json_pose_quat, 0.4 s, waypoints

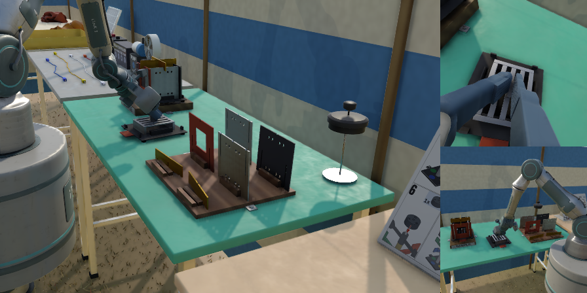R 456 429 910, 66 18 -73, 27 -96 1, 5. Camera 194 -995 1369, 30 88 -37, 95 -32 3
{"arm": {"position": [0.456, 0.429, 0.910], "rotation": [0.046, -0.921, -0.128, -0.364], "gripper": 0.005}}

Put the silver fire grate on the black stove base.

{"arm": {"position": [0.456, 0.430, 0.909], "rotation": [0.046, -0.922, -0.128, -0.363], "gripper": 0.022}}
